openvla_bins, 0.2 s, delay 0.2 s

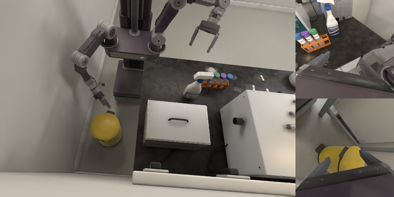R -363 60 1384, 43 78 45, 57 15 -81, 110. L 322 -320 977, -40 87 31, -77 -50 41, 110. Camera 1716, 8 -43 -90

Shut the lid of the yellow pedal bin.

127 126 127 128 128 128 255 128 128 128 128 128 128 255
